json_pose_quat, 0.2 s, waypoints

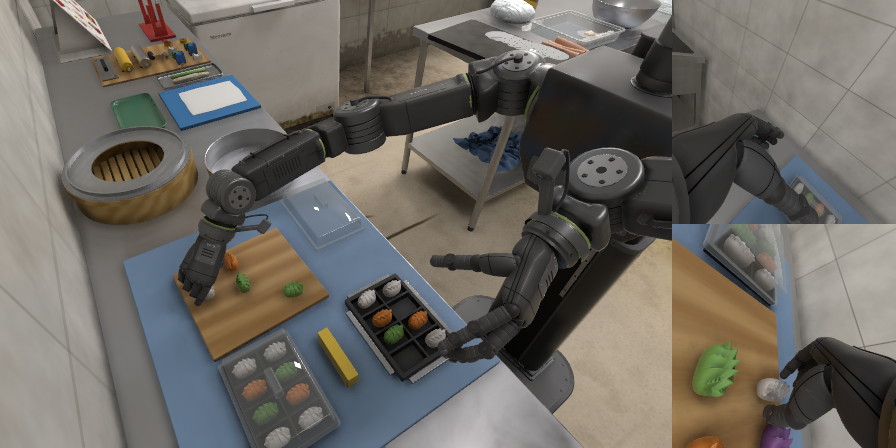R 733 -312 48, 30 -23 -92, 66 75 3, 23, tips 12 15 104, 13 63 106, 5 36 62, -8 34 56, -17 33 50. L 545 59 315, 65 -59 -48, -61 -78 14, 81, tips 13 10 103, 18 -89 104, 3 -90 105, -11 -90 102, -24 -88 86. Camera 772 181 671, -40 -57 -72, -82 57 0
{"right": {"position": [0.733, -0.312, 0.048], "rotation": [0.187, 0.351, 0.916, -0.054], "gripper": 0.023, "thumb": [0.012, 0.015, 0.104], "index": [0.013, 0.063, 0.106], "middle": [0.005, 0.036, 0.062], "ring": [-0.008, 0.034, 0.056], "little": [-0.017, 0.033, 0.050]}, "left": {"position": [0.545, 0.059, 0.315], "rotation": [0.222, 0.824, -0.244, 0.461], "gripper": 0.081, "thumb": [0.013, 0.010, 0.103], "index": [0.018, -0.089, 0.104], "middle": [0.003, -0.090, 0.105], "ring": [-0.011, -0.090, 0.102], "little": [-0.024, -0.088, 0.086]}}

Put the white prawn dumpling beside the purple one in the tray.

{"right": {"position": [0.733, -0.311, 0.046], "rotation": [0.188, 0.351, 0.916, -0.054], "gripper": 0.022, "thumb": [0.012, 0.014, 0.104], "index": [0.012, 0.063, 0.106], "middle": [0.005, 0.036, 0.061]}, "left": {"rotation": [0.222, 0.824, -0.244, 0.462]}}
